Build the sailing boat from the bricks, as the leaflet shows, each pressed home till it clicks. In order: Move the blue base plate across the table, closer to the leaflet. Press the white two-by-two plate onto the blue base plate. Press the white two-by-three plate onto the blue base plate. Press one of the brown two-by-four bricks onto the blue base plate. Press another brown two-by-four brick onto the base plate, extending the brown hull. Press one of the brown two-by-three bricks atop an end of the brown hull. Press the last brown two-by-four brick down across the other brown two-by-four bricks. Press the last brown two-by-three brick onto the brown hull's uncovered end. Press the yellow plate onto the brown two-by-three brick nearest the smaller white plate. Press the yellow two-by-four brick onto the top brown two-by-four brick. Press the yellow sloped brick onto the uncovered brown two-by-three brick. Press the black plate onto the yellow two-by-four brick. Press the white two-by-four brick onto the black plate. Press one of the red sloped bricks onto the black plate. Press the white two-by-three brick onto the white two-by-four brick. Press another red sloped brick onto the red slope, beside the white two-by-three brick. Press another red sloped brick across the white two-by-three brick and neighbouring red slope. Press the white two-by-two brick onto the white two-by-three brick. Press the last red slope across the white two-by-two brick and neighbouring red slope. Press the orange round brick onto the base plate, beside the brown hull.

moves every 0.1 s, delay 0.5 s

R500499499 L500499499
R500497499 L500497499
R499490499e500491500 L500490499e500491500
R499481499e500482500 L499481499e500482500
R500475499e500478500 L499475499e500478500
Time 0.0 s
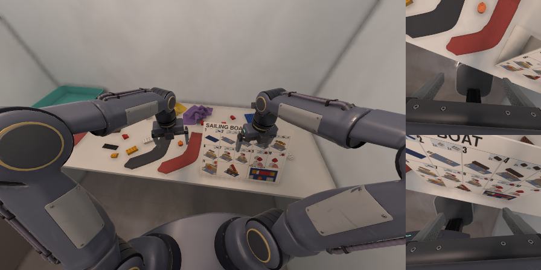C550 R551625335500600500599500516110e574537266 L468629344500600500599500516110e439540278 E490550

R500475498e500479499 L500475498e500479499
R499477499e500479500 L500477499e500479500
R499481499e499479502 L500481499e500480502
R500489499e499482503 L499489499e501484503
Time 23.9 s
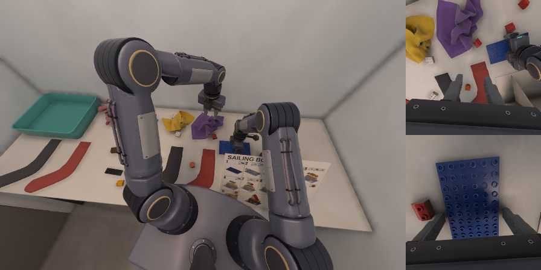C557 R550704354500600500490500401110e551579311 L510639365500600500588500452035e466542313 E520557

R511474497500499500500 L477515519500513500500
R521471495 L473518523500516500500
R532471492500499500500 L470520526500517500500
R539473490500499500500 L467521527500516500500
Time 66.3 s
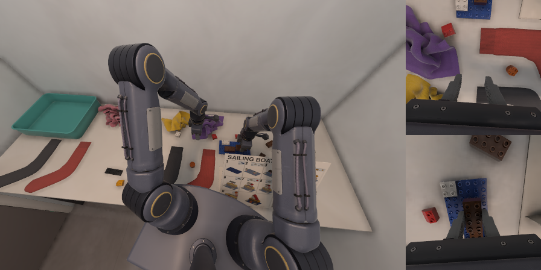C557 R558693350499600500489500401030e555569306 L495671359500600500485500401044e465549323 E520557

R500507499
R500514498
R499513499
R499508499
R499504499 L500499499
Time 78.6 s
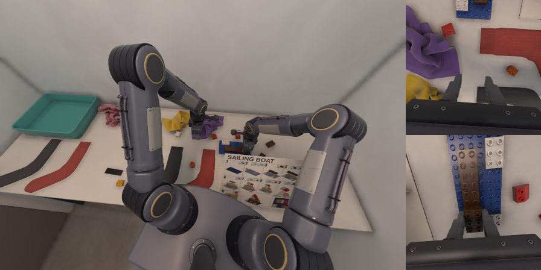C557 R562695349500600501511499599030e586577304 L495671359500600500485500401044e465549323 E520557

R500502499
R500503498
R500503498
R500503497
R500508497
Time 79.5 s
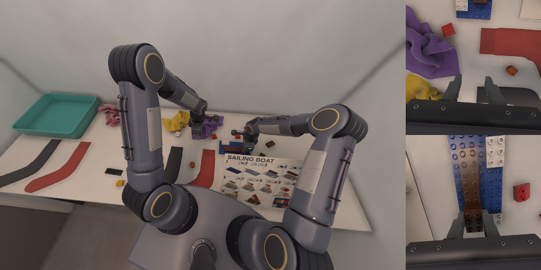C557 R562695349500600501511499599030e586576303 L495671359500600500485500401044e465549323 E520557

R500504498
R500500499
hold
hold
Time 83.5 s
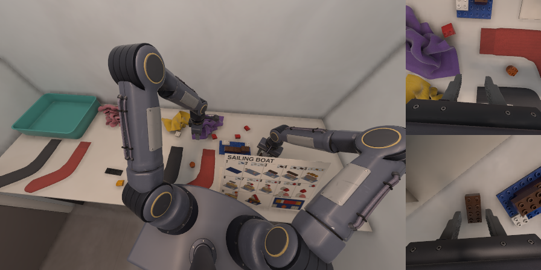C557 R587694337500600499420500559045e610579288 L495671359500600500485500401044e465549323 E520557

hold
hold
hold
R500499500500500499460
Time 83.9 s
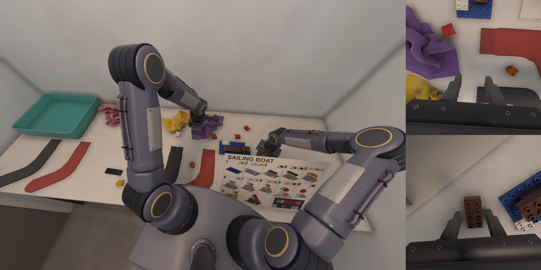C557 R586701337500600500420500559045e610583290 L495671359500600500485500401044e465549323 E520557

R499499500500500499460
R499499499500500500460
hold
R500499499500500500467
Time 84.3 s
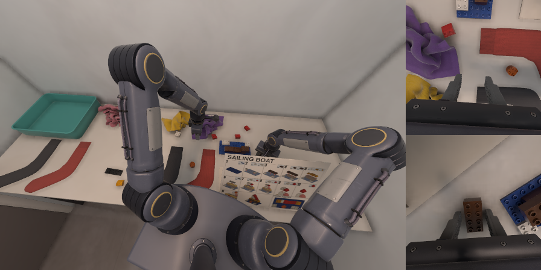C557 R587702337500600500420500559045e610583291 L495671359500600500485500401044e465549323 E520557

hold
hold
hold
R500498499
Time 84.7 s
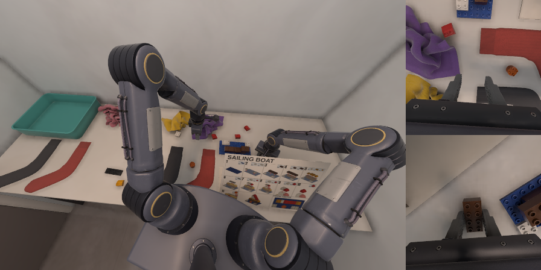C557 R587702337500600500420500559031e610583291 L495671359500600500485500401044e465549323 E520557

R500488499
R498477500501501500500
R489472503500508500500
R477473507499517500500
R465477512500527500500
R456482515500534500500
R450487517500538500500
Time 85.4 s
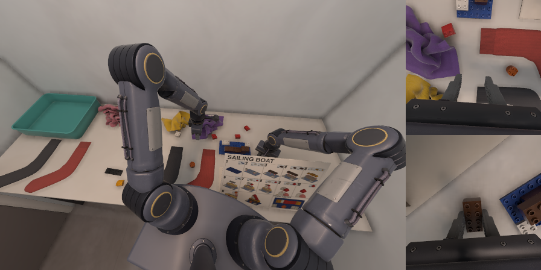C557 R587698337500600500420500560030e609580289 L495671359500600500485500401044e465549323 E520557

R449491517500538500500
R455496515500534500500
R463502512500530500500
R474508508500522500500
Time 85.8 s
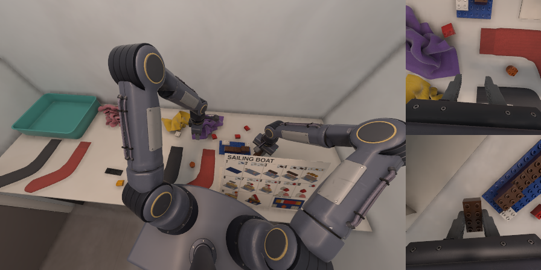C557 R575688341500600500442500581030e599573293 L495671359500600500485500401044e465549323 E520557

R486511504501514500500
R494507501501507501500
hold
R500499499500500500500
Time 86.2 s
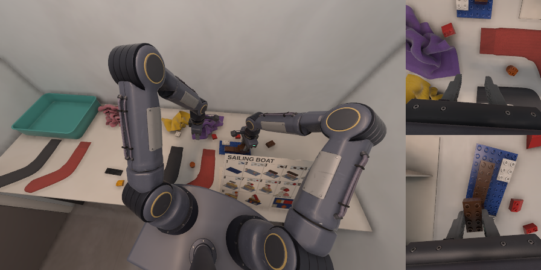C557 R555685348501600499492501600030e583572302 L495671359500600500485500401044e465549323 E520557

hold
R500501499
R501507498
R502512498
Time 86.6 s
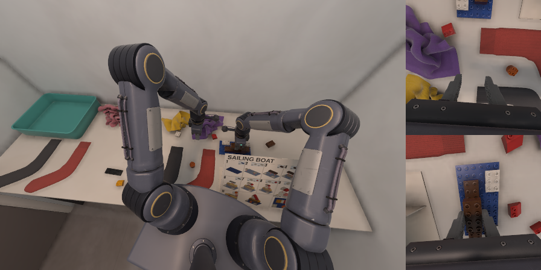C557 R549688350500600500510500599030e579574304 L495671359500600500485500401044e465549323 E520557

R502512499
R502508499
R501505499
R501503499
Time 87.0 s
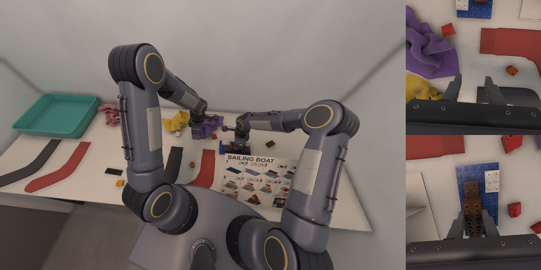C557 R549689350500600500510500599030e579574305 L495671359500600500485500401044e465549323 E520557

R500503499
R500504499500501500500
R500508498
R500512498
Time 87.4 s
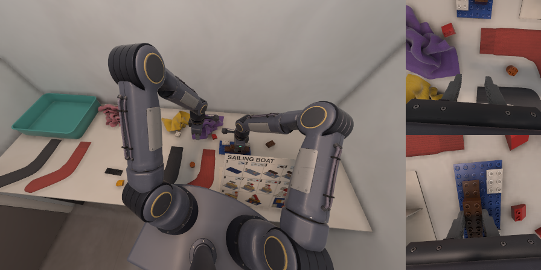C557 R550694350500600500510500599030e579577306 L495671359500600500485500401044e465549323 E520557

R500513497
R500509497
R500504498500500500500
R500499499
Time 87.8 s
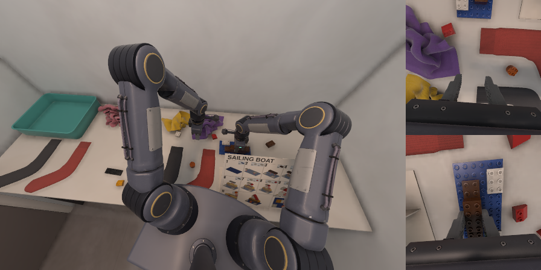C557 R550695350501600500510500599030e579578307 L495671359500600500485500401044e465549323 E520557

R500498499
hold
hold
hold
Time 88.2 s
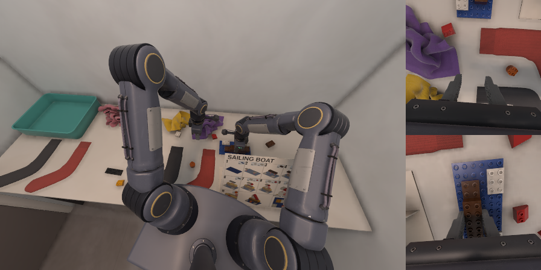C557 R550696350500600500511500599030e579578307 L495671359500600500485500401044e465549324 E520557

hold
R500499499500500500515
hold
hold
hold
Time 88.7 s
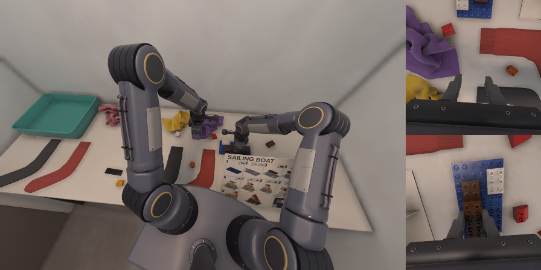C557 R550695350500600500511500599030e578578307 L495671359500600500485500401044e465549323 E520557

hold
hold
R500496499
R500487499
R504479500500499500500
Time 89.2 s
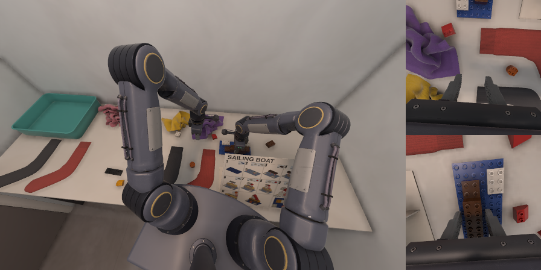C557 R550695350500600500511500599045e578578307 L495671359500600500485500401044e465549323 E520557

R515476502500497500500
R528478504500493500500
R540486507500490500500
R549492509500488500500
R550497509500487500500
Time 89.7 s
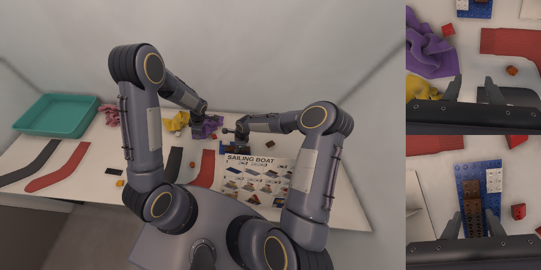C557 R550690350501600500510500600045e580575305 L495671359500600500485500401044e465549323 E520557

R550500509500487500500
R550502509500487500500
R549504509500487500500
R549507509500487500500
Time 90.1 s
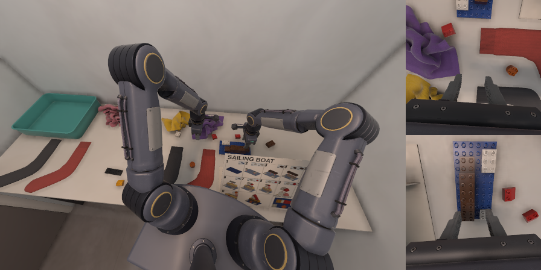C557 R567684353500600500496500600045e590573299 L495671359500600500485500401044e465549323 E520557

R546510509501488500500
R540513507501489500500
R532515505500491500500
R519515503500493499500
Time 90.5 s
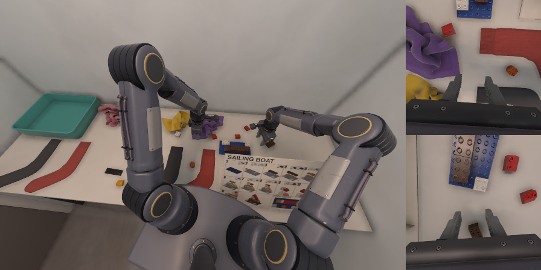C557 R589685358500600500476500597045e602580296 L495671359500600500485500401044e465549323 E520557

R509512501501496499500
R503507500
R500501500500500500500
hold
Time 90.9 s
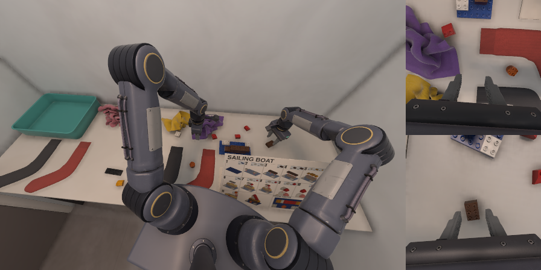C557 R607690361499600500461500592045e608590295 L495671359500600500485500401044e465549323 E520557

hold
hold
hold
R499499499
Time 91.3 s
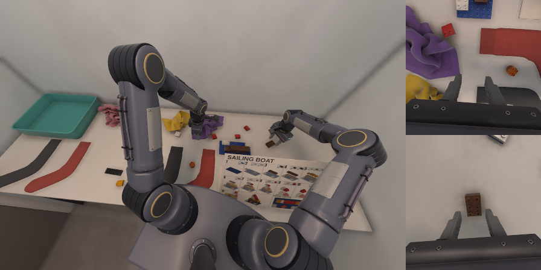C557 R609694362500600500457500590045e609593295 L495671359500600500485500401044e465549323 E520557

hold
R499499499
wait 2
R499508499
R499516499
R499518499
R499513500
R500507499
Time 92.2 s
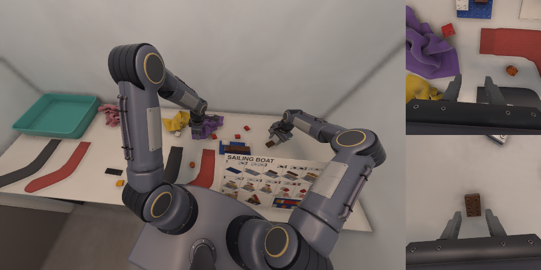C557 R609694362500600500457500590045e609593295 L495671359500600500485500401044e465549323 E520557

hold
hold
hold
R499499500500499499460
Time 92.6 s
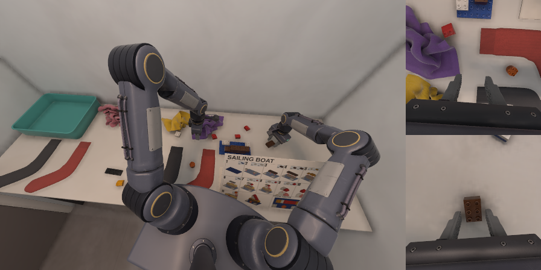C557 R608701362500600500457500590045e609597297 L495671359500600500485500401044e465549323 E520557

R499499500500499499460
R499499499500500500460
hold
R500499499501500500460
R500499499501500500469
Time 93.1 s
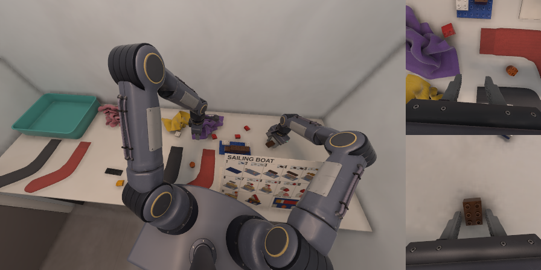C557 R609702362500600500457500590045e608598297 L495671359500600500485500401044e465549323 E520557

hold
hold
hold
hold
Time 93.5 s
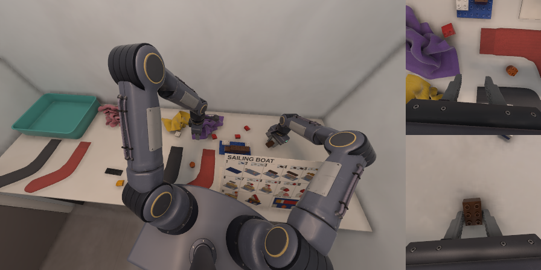C557 R608702362500600500457500590031e608597297 L495671359500600500485500401044e465549323 E520557

R499493500
R499482500e503493495
R494473498500501500500e501485495
R485471496499504500500
R471473495500506500500
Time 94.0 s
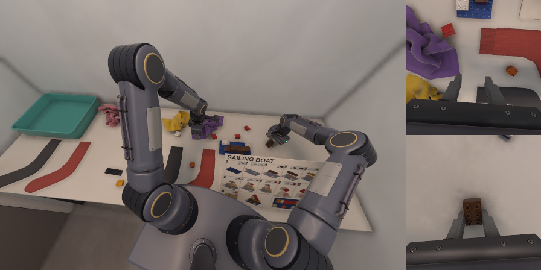C557 R609702362500600500457500590030e609597297 L495671359500600500485500401044e465549323 E520557

R458478494500509500500
R452483492500510500500
R449487491500511500500
R449490491500511500500
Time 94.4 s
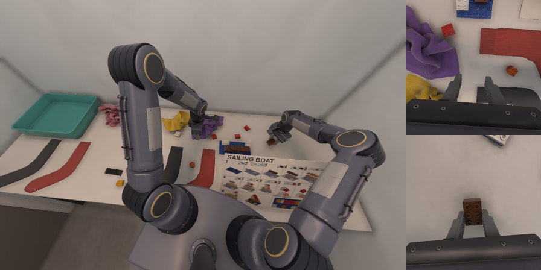C557 R606692361500600500459500591030e608590295 L495671359500600500485500401044e465549323 E520557

R448492491499511500500
R449494492500510501500
R447495492500511501500
R447497491500511500500
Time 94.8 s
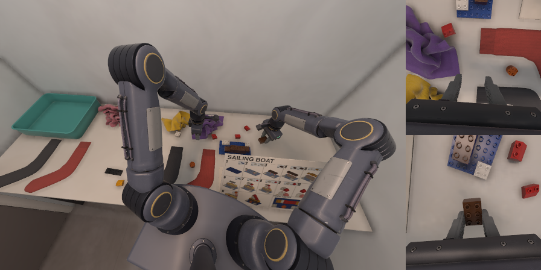C557 R586684358501600501473500596030e601579296 L495671359500600500485500401044e465549323 E520557

R447500491500511500500
R451504492500510500500
R458509493500509500500
R468512494500507501500
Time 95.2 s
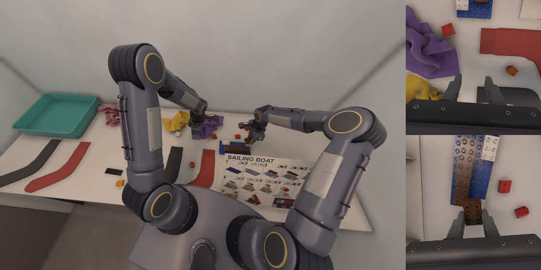C557 R563682355500600500489500599030e589573300 L495671359500600500485500401044e465549323 E520557

R481513496500505501500
R492511498500503500500
hold
R500500499
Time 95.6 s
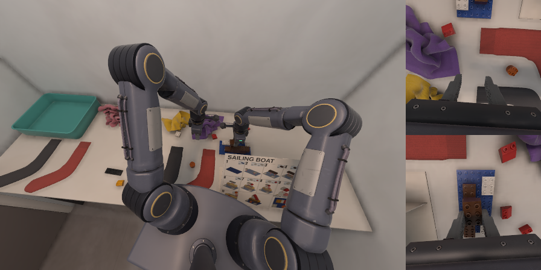C557 R543684352501600500504500600030e575572305 L495671359500600500485500401044e465549323 E520557

R500499499
hold
hold
hold
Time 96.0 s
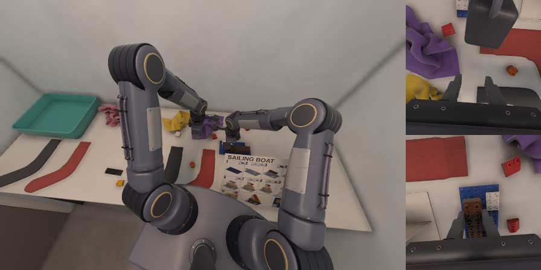C557 R537688351501600500509500600030e571575307 L495671359500600500485500401044e465549323 E520557

R501499499
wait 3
R501507499500501500500
R501514499
R501513499
